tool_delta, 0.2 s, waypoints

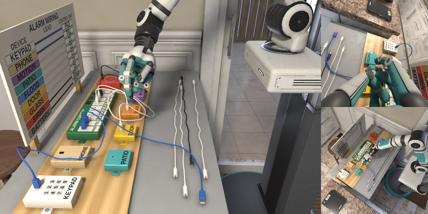R -88 332 669, -21 63 -74, -78 35 51, 22, tips 0 32 88, 13 -5 146, -4 -9 126, -9 12 146, 18 4 104. Base. Camera 1377, -1 49 87, 100 1 0

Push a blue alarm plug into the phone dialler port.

R490458513499500534504t500496512i500500500m492493486r500499500l503502491
